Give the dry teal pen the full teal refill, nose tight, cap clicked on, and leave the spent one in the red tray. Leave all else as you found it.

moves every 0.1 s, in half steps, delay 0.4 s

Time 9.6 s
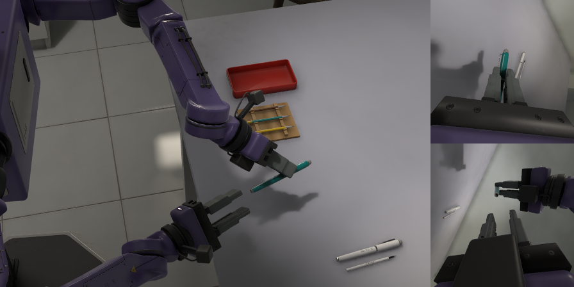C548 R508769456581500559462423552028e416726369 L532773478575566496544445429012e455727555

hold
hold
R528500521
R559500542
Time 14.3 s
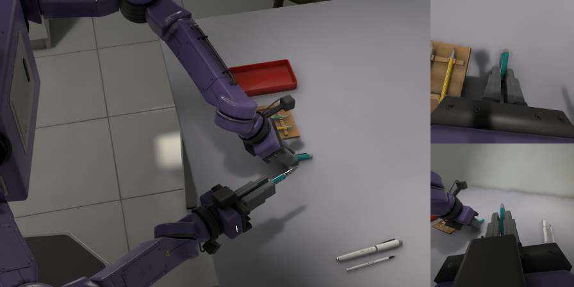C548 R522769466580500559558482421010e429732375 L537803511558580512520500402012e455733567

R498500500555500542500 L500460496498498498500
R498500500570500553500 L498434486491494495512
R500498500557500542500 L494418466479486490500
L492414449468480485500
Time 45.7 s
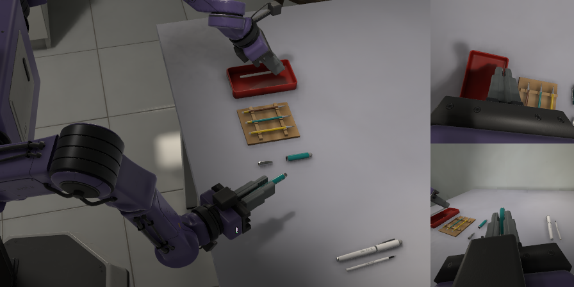C548 R521769466580501560560491420010e450691416 L532790573557582509520497402004e433727613

hold
hold
L506524503500496500500
L513546507500494500500
L513566507
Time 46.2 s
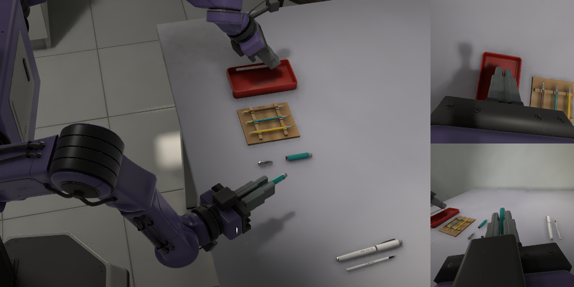C548 R521769466580501560560491420010e450691416 L531791576556582511518500402004e431727614

L509566505
L502550502
hold
hold
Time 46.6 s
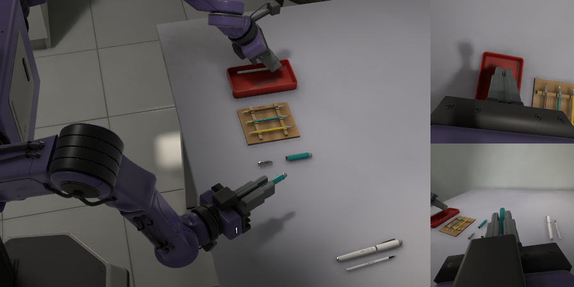C548 R521769466580501560560491420010e450691416 L533796577556582512521500402004e433729613

L500502500
hold
hold
L500500500500500500516
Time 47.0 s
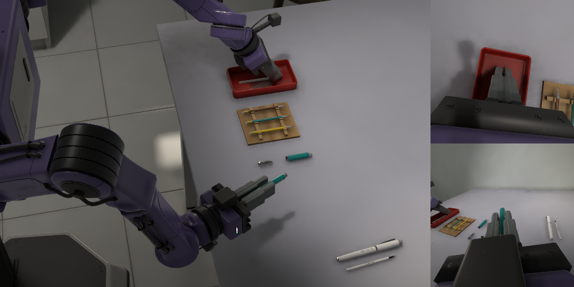C548 R521769466580501560560491420010e450691416 L533802577556582512521500402004e434731612

hold
hold
hold
L500480500
L500448500
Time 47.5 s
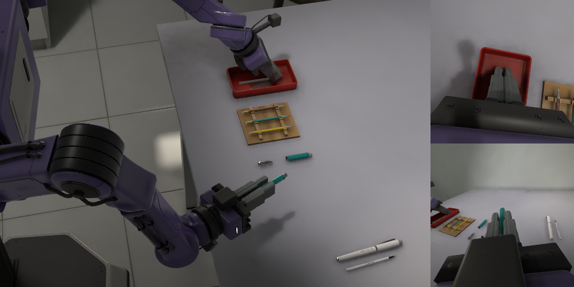C548 R521769466580501560560491420010e450691416 L533802577556582512521500402020e434732612

L498430480
L494434444
L489456405e527484471
L486478379
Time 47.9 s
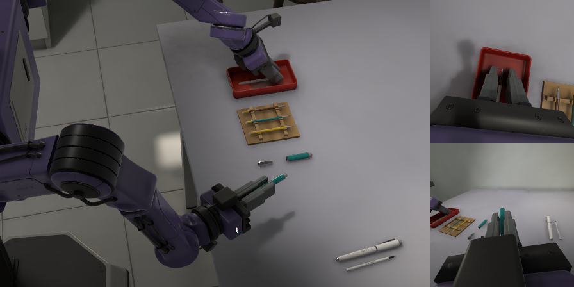C548 R522769466580501560560491420010e450691416 L533800577556582512521500402020e434731612

L485494365500500498500
L485502363
L486506371
L485506387
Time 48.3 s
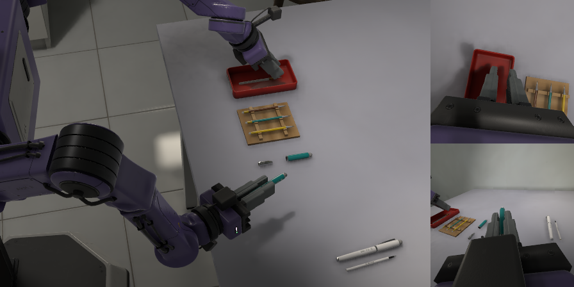C548 R521769466580500560560491420010e450691416 L532792567556582512521500402020e436727609

L489506417
L492504449500502500500
L497502476
hold
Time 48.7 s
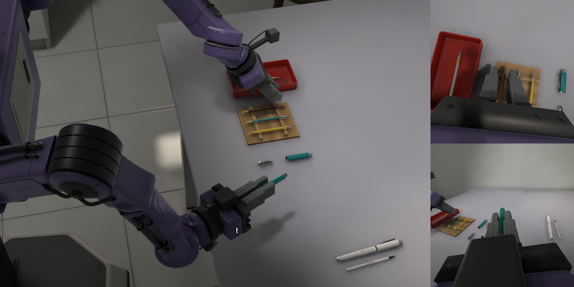C548 R521769466580501560560491420010e449691416 L530792547557582512521500402020e443727600

hold
hold
L508516501
L514532502500498500500
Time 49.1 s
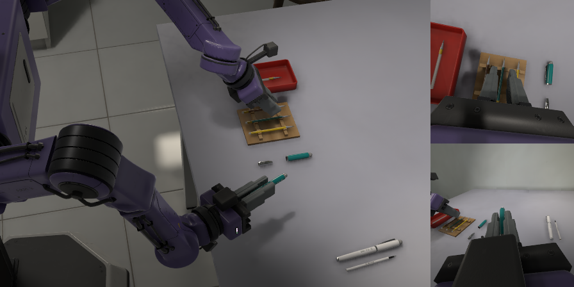C548 R521769466580501560560491420010e449691416 L529793541557582512520500402020e446727596

L521544504
L519544504
L514530502
L506518501
hold
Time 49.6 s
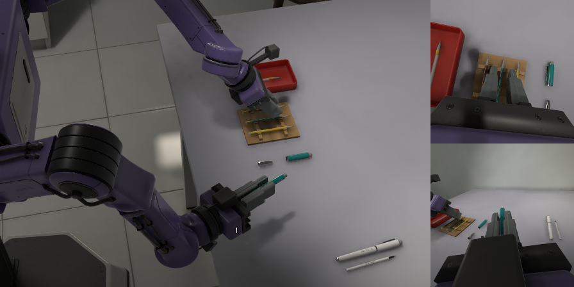C548 R521769466580501560560491420010e449691416 L531796541556582512521500402020e446729595

hold
hold
hold
L500500500500500500480
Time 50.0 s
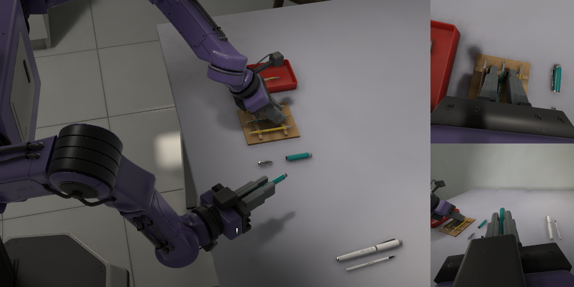C548 R521769466580501560560491420010e449691416 L532800541556582512521500402020e447731594

hold
hold
hold
L500486498
L501462494498498500500
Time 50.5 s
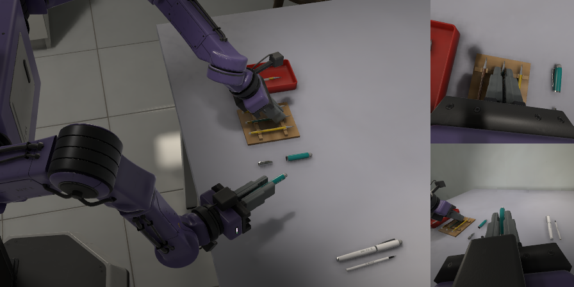C548 R521769466580501560560491420010e449691416 L532800541557582512521500402004e447731594

L509440475492494497500
L520432445481488492500
L529434416470480487500
L537440397464476484500
L540444391462474482500
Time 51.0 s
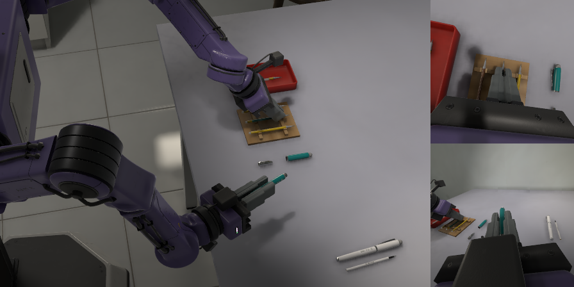C548 R522769466580501560560491420010e449691416 L533798541557582512522499402004e447729594

L542448389460474482500
L540448387460474482500
L542448387460476482500
L540446387460476480500
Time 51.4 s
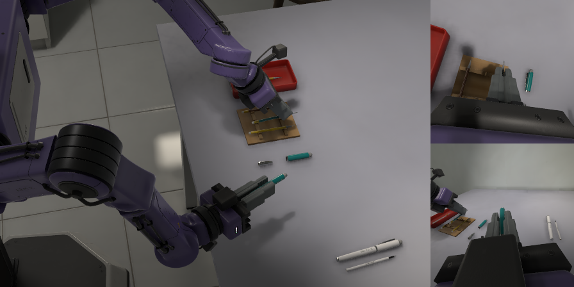C548 R521769466580501560560491420010e449691416 L536789531560580507529487405004e449728589

L540448389460474480500
L538448389460474480500
L536448391460476482500
L521456401466480486500
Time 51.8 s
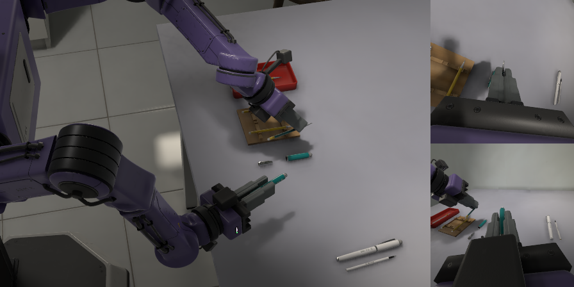C548 R521769466580501560560491420010e449691416 L543780512567575499540463416004e454730576

L497468418477486489500
L481480442
hold
L490496485498498498500
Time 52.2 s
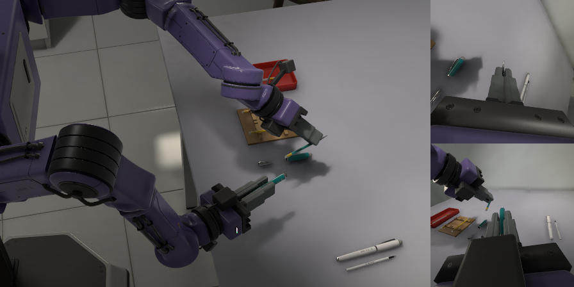C548 R521769466580501560560491420010e449691416 L549772496574567493546443432004e455732563

hold
hold
hold
hold
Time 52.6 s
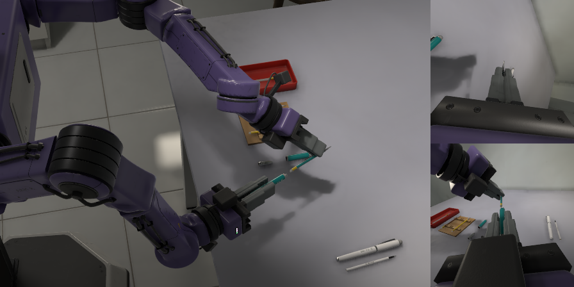C548 R521769466580500560560491420010e449691416 L547769487577564492547436439004e455731559

L494496497502500498500
L489494493504500496500
L485494490
L483494488
hold
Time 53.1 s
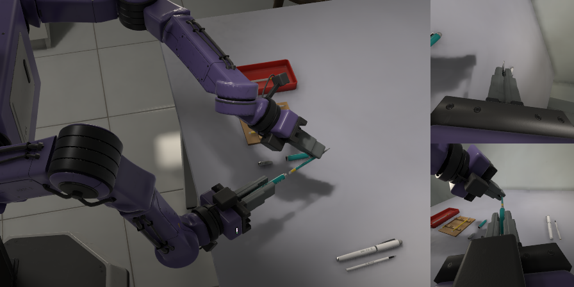C548 R521769466580500560560491420010e449691416 L547769486577564492547436439004e455731558

hold
hold
L498500498
hold
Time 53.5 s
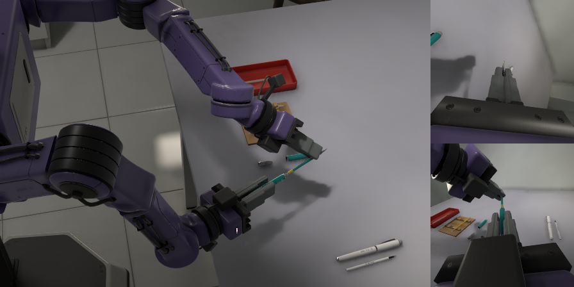C548 R521769466580500560560491420010e449691416 L545768485578562493546436438004e455730558

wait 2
L476500483
L452500465
L432500449
L432500449
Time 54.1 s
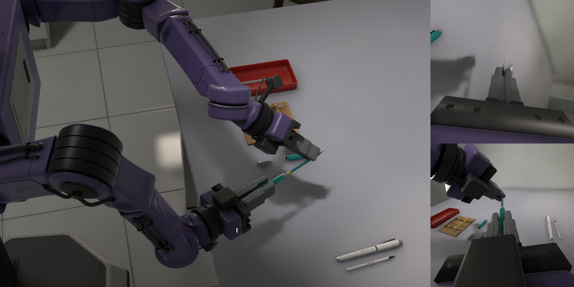C548 R521769466580500560560491420010e449691416 L544768484578562493546436438004e455730558

L447500460
hold
hold
hold
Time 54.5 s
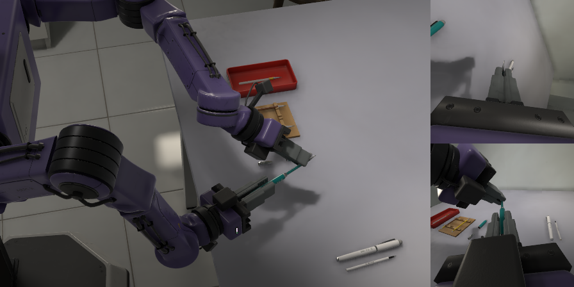C548 R521769466580500560560491420010e449692416 L537768479578562493546436438004e455729557

hold
hold
L500500500500500500520
hold
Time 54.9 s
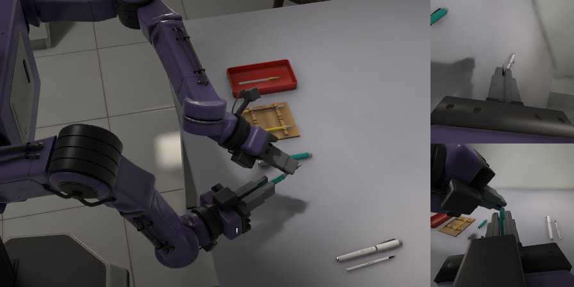C548 R521769466580501560560491420010e449691416 L533769476578562493546436438004e455728556

hold
hold
L500488514
L502470536
L498474559508506503500
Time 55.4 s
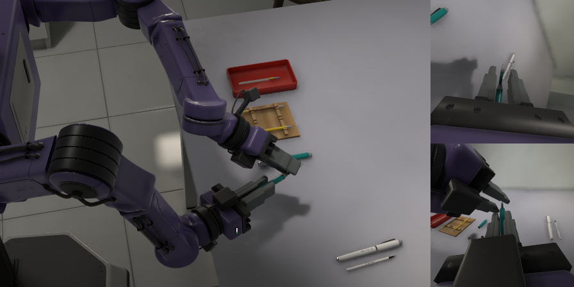C548 R521769466580501560560491420010e449691416 L533769476578562493546436438024e455728556

L489502568521512508500
L481538568532520515500
L475562565540524518500
L475574561542526517500
L473578561544528517500
